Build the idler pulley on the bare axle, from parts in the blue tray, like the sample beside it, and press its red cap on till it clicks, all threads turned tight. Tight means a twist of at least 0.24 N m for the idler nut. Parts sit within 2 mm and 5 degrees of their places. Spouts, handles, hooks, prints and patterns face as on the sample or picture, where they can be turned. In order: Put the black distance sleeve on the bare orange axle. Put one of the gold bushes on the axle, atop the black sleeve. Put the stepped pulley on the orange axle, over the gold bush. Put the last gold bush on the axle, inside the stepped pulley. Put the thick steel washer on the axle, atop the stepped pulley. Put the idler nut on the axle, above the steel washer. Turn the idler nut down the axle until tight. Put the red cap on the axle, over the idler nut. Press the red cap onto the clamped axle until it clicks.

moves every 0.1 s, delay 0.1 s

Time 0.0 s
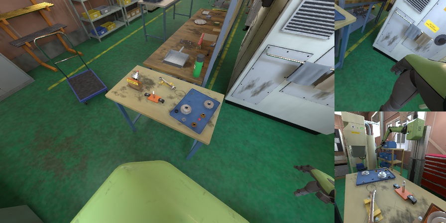C557 R643646253500600500556500583096t515488623i521606624m504606625r487607622e618539191 E534557

hold
B501500503
B502500512
B504500524
R500500502 B506500537
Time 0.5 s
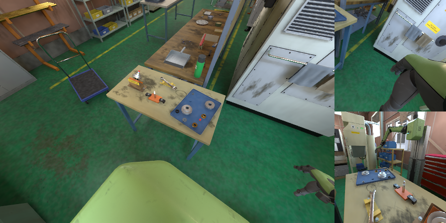C557 R643646253500600500556500583096t515488623i521606624m504606625r487607622e618539190 E534557

R500500503 B508500547
B510501557
R499500502 B511501564
B512501570
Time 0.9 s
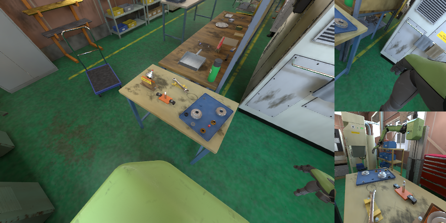C557 R643646253500600500556500583096t515488623i521606624m504606625r487607622e617539187 E534557

B513501575
B514501579
B514501580
B514501578
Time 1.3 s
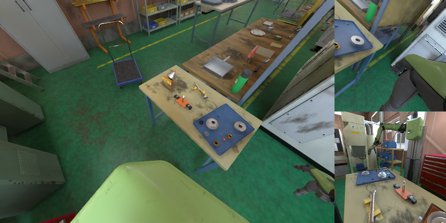C557 R643646253500600500556500583096t515488623i521606624m504606625r487607622e617539187 E534557

B513501576
R499499500 B513501571
B511501565
B510501556
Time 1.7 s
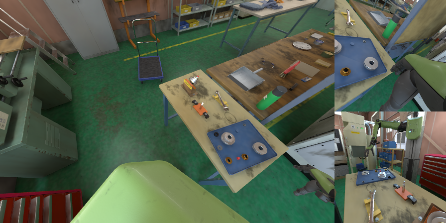C557 R643646253500600500556500583096t515488623i521606624m504606625r487607622e617539187 E534557

B508501547
B507500537
R500500498 B505500526
B502500514
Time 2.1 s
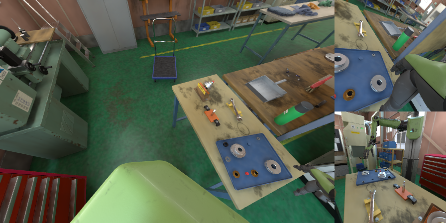C557 R643646253500600500556500583096t515488623i521606624m504606625r487607622e618539189 E534557

R500500498 B500500509
B500500519
B500500537
R500499503 B500500550
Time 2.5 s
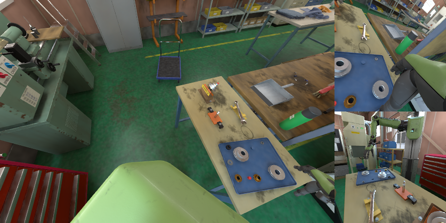C557 R643646253500600500556500583096t515488623i521606624m504606625r487607622e618539190 E534557

B500500553
B500500545
R499500499 B500500528
hold
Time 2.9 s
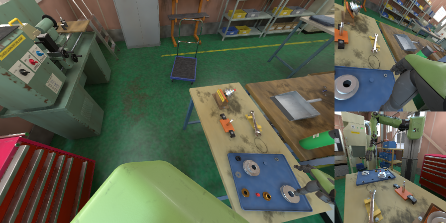C557 R643646253500600500556500583096t515488623i521606624m504606625r487607622e618539188 E534557

R500500497
hold
hold
hold
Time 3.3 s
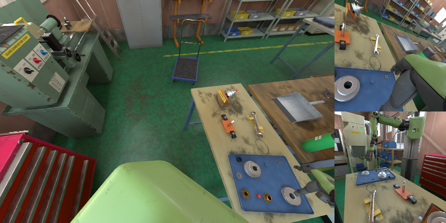C557 R643646253500600500556500583096t515488623i521606624m504606625r487607622e618539191 E534557

hold
hold
hold
E494500
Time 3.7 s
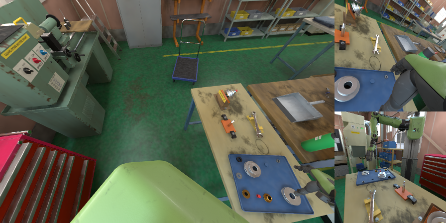C557 R643646253500600500556500583096t515488623i521606624m504606625r487607622e618539191 E534557

E475499
E445497
E411495
E381494
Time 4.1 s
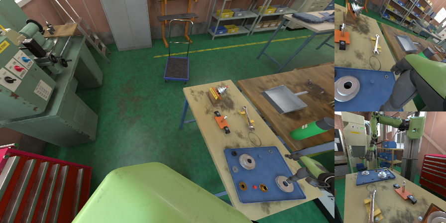C557 R639646271500600500545500589096t515488623i521606624m504606625r487607622e623539207 E527557

E360493
E351492
E355492
E372493
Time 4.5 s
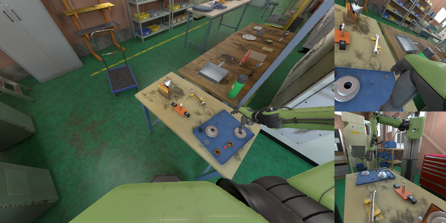C555 R594647341500600500488500599096t515488623i521606624m504606625r487607622e615540278 E493555

E399495
E435497
hold
hold
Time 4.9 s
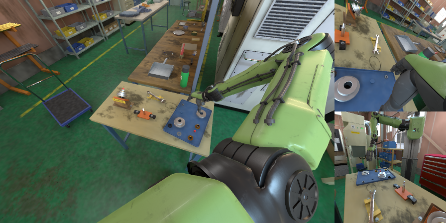C554 R541647370500600500449500586096t515488623i521606624m504606625r487607622e586540321 E470554

hold
hold
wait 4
Ri501500500r500487501
Ri502500500m501500500r500460494
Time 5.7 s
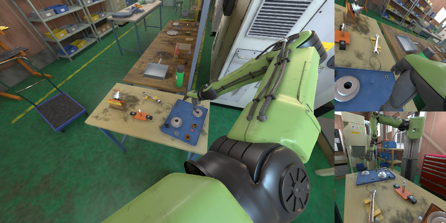C554 R537647371500600500447500585096t515488623i521606624m504606625r487606622e584540324 E468554

Ri502500500m502500500r502440468
Rm502500500r503451451
Rr503479455
hold
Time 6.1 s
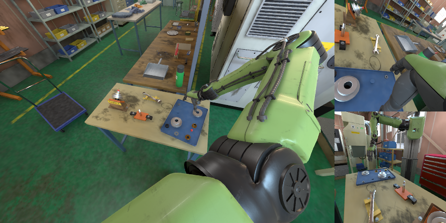C554 R537647371500600500447500585096t515488623i523606624m506606625r490541581e584540324 E468554

Rr500500492
Rt500501501i500497501m500498500r500500498
R500500495502502501500t500510501i500487501m500490500r500500499
R500500489504504503500t500513501i500486501m500488500
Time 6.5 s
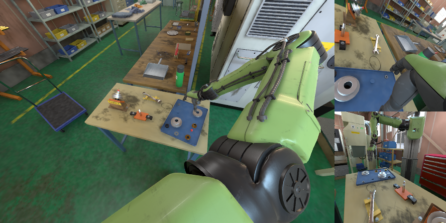C554 R537647371500600500447500585096t515489623i523603625m506605625r490540567e584540324 E468554

R499499483507507505500t500508501m500488500
R498499478509509506500t500506500m500495500
R496499477510511507500m500499500
R494500480509512506500t500513500i500495500m500496500r500500498
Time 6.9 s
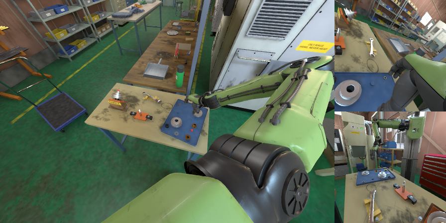C554 R536647364493599511457487589075t515501624i523591626m506592625r490540566e596550313 E468554

R491500484507512505500t500501500i501500500m500498500r500500499
R488501488506512505500m500499500r500500501
R484503492505511505500i500502500r500500501
R481505494503511504500
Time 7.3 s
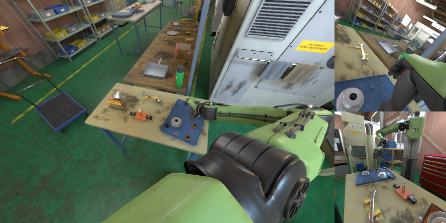C554 R532647358488597523475474593071t515504624i524590626m506590625r490540566e605576293 E468554

R478508498501511504500
R473511502499510505500
R468516506497509506500
R463520509495508506500
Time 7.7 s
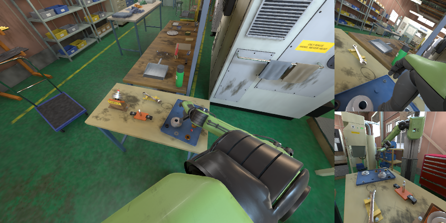C554 R522651358486595526492472596072t515503624i523590626m506590625r490540566e593608277 E468554

R461525510493506506500
R461528510493504506500
R467526509494502506500
R475521506495501504500
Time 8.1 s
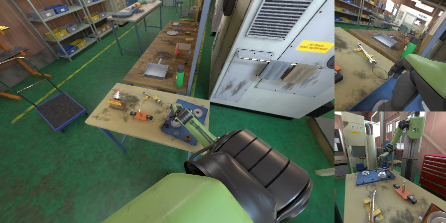C554 R505662362479596518501482598072t515503624i523590626m506590625r490540566e567629273 E468554

R486513503497501502500
hold
hold
hold
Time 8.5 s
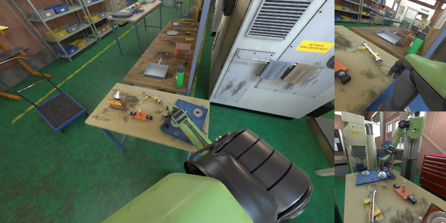C554 R500666363476596514503486599072t515503624i523590626m506590625r490540566e557632273 E468554

R500500500500500500500
R499503501
R498512502500499500500
R497521503500498500500
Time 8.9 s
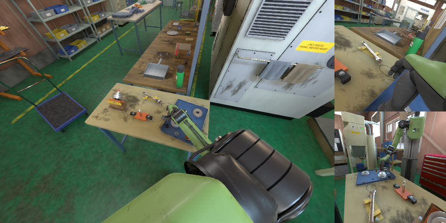C554 R500667363476596514502486599072t515503624i523590626m506590625r490540566e556633273 E468554

R496527504500498500500
R496528505500498500500
R497526504500498500500
R499522501500498500500
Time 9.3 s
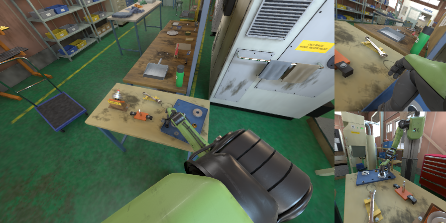C554 R498679365476596513499486599072t515503624i523590626m506590625r490540566e553634273 E468554

R502515496
R505508491
R508503487500499500500
R508497487
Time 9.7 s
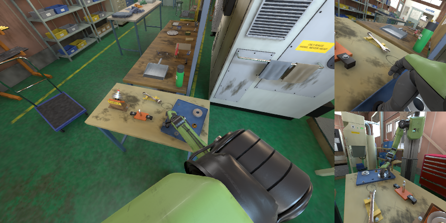C554 R499685363476596512497487599072t515503624i523590626m506590625r490540566e552634271 E468554

R504490492499500498500
R500485495498499495500
R497484491496496491500
R497486485495494489500
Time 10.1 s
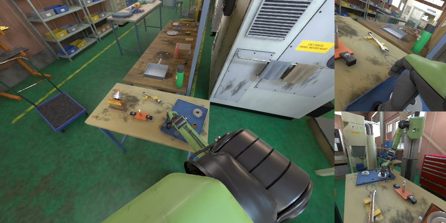C554 R501680359480597510495488599072t515503624i523590626m506590625r490540566e555634269 E468554

R497489482494492488500
R497493482495491489500
R497495485496491491500
R498497488497493493500
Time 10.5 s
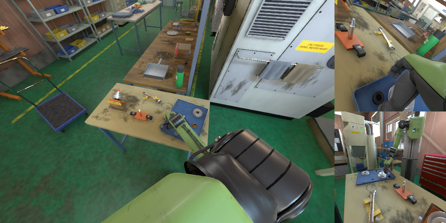C554 R501676352496600502482497598072t515503624i523590626m506590625r490540566e553634268 E468554

R499498493499496497500
hold
hold
R499501501t500502500i500499500m500498500
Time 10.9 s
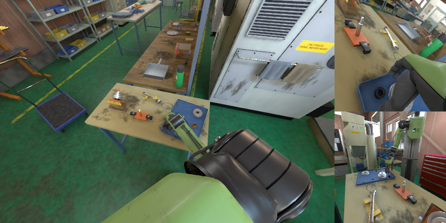C554 R501675349500600500477500597072t515503624i523590626m506590625r490540566e552635267 E468554

R499502501t500511500i500491500m500490500
R499502501t500513500i500489500m500488500
R500503501i500489500m500494500
R500508501t500509499i500496499m500495499r500500499
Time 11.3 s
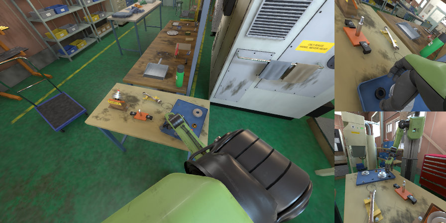C554 R501676349500600500477500597052t515514624i523581626m506580625r490540566e552635267 E468554

R500513501500499500500t499500500i500498500m500497500r499500500
R499516501500498500500t500508499i500494499m500494499r500500499
R499518501t502521495i499487498m500489497r500500497
R500517501500499500500t500498500i500501500m500501500r500500501
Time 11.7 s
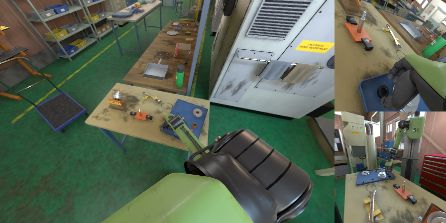C554 R500682350500600500475500597038t515522624i523574625m506575624r490540565e551635267 E468554

R500514501500499500500
R500510500500499500500r500500502
R500506500t500495501
R500503500
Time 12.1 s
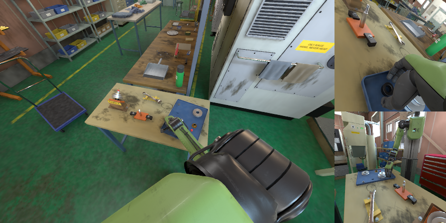C554 R500687350500600500474500597044t515518624i523577625m506577625r490540566e550635266 E468554

hold
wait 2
Rt500506500i500496500m500496500
hold
Rt500506500i500496500m500496500
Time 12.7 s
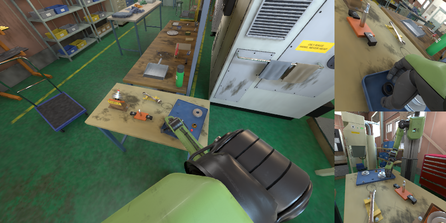C554 R500688350500600500474500597040t515520625i523575625m506575625r490540566e550635266 E468554

Rt500505500i500496500m500496500
Rt500504500i500496500m500496500
Rt500504500i500496500m500496500
Rt500504500i500496500m500496500
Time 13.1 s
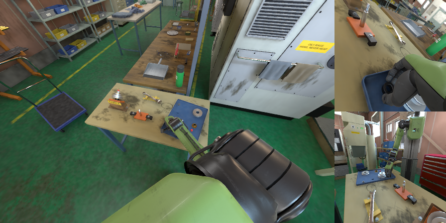C554 R500688350500600500474500597029t515526625i523570625m506570625r490540566e550635266 E468554

Rt500502500i500496500m500496500
Rt500499500i500496500m500501500
Rt500506498i500499499m500499499r500500499
Rt501513497i500498499m500496499r500500497
hold
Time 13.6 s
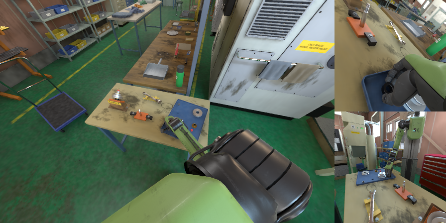C554 R500688350500600500474500597027t515526625i524567625m506569625r490540566e550635266 E468554

R500494500t501510498i499496500m500495499r500500497
R500484500500501500500i499495499m500494498r500500497
R498473501500502500500r500500497
R494466502r500500497
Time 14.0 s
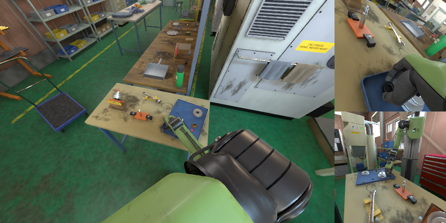C554 R500685350500600500475500597025t515529624i524568626m506569626r490540562e550635266 E468554

R484466507500499500500t501511497i499495499m500494498r500501497
R470472514500495500500t501513497i499494499m500493498r500501497
R458480520500492500500t501513496i499494498
R452485523500490500500r500501498
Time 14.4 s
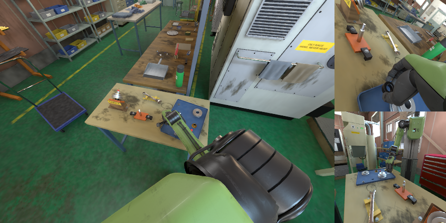C554 R494671354500600500473500596024t515529624i524567625m506568625r490541558e544636272 E468554

R451488523500489500500
R451488523500489500500m500493497r500501499
R451488522500489500500
R451488522500489500500
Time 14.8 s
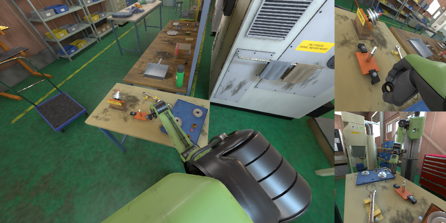C554 R474666363500600500459500591024t515529624i524567625m506568625r490542556e525634282 E468554

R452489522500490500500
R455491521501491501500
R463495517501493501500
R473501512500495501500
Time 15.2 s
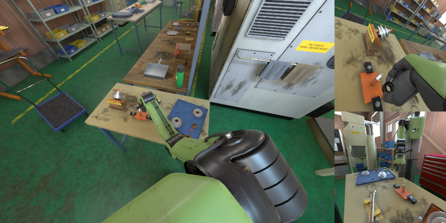C554 R453661373500600500445500584024t515528624i524567625m506568625r490543556e508626294 E468554

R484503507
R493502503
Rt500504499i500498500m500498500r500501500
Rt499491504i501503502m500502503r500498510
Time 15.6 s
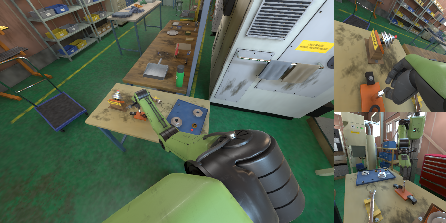C554 R445662376500600500442500581006t516540621i523562623m506562622r490543556e502621298 E468554

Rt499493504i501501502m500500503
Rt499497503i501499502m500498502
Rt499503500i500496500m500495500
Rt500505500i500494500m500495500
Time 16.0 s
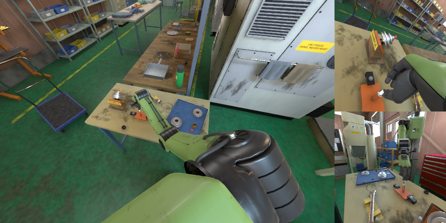C554 R445662376500600500442500581013t515534624i524563626m506562626r490541565e502621298 E468554

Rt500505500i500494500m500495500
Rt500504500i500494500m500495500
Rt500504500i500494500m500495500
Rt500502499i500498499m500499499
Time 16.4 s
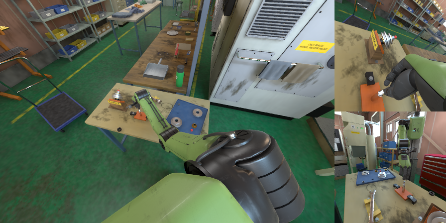C554 R445662376500600500442500581000t515540624i524556626m506555626r490541566e502621298 E468554

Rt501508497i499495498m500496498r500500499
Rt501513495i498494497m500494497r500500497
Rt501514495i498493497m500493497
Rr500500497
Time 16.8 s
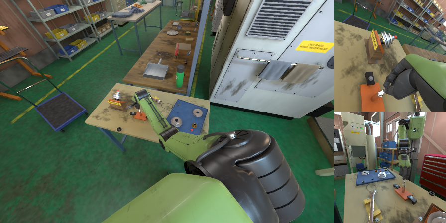C554 R445662376500600500442500581000t515544623i524552625m506552624r490541565e502621298 E468554

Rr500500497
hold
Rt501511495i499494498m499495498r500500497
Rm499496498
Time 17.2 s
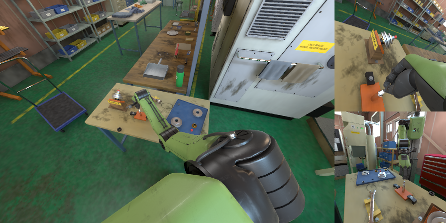C554 R445662376500600500442500581000t515545623i524552625m507551624r490541561e502621298 E468554

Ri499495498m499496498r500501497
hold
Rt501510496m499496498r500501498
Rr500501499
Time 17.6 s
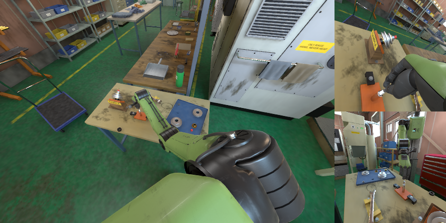C554 R445662376500600500442500581000t515546623i524552625m505552625r490542557e502621298 E468554

Rr500501499
Rr500501499
hold
Rt500501499i500499500m500501500r500501498 B500500505
Rt500499499i500501500r500500501 B500500519
R499500500r500499503 B500500538
R498500499t500501500i500499500m501500500r500498504 B500500554
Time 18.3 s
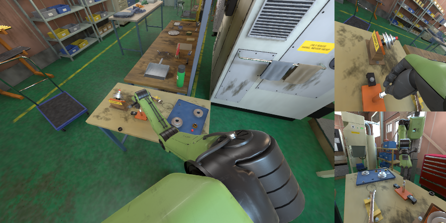C554 R445662376500600500442500581000t515544623i525553625m505553625r490543555e502621298 E468554

Rr500499503 B500500562
R499500500t501507498i499496499m500497499 B500500562
R500500500t500502500i499499500m500499500 B500500555
B500500543
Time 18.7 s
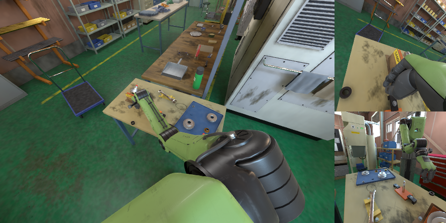C554 R445662376500600500442500581000t515544623i525552625m506552625r490542559e502621298 E468554

R501500500 B500500525
R501500500
R502500500i499498499r500500501
hold
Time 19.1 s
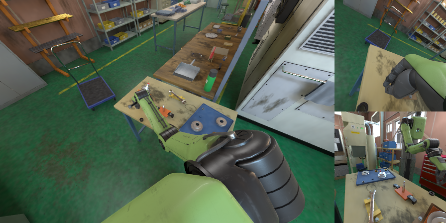C554 R445662376500600500442500581000t515544623i524553626m506553625r490542559e503621298 E468554

hold
Rt500502499m500498499
R499500500t500503499
hold
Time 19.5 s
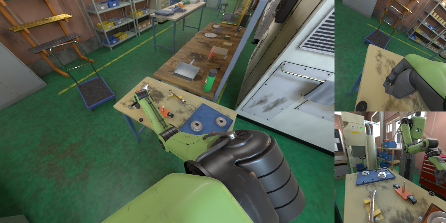C554 R445662376500600500442500581000t515544623i524552625m506552625r490542560e502621298 E468554

hold
R501507495500499500500t500501500i500500499m501501500r500499500
R502513491t500490502i501509501m501510501r500499502
R502517488500498500500t500476502i501516501m501521501r500499505
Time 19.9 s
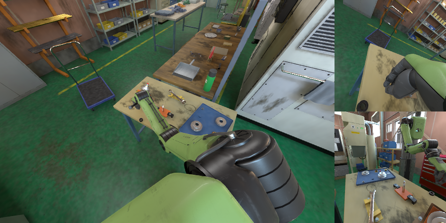C554 R445664375500600500441500581000t515544624i524553625m506553625r490541561e503622297 E468554

R502517488t500473500i500521500m500523500r500499505
R503518487500499500500t500481499i499517499
R503517488500499500500
R502517489500499500500
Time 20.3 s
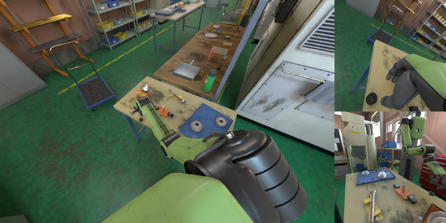C554 R447671370500600500440500580045t515517624i524576625m506577625r490540566e504625293 E468554

R501514490500499500500
R501509494
R500503498
hold
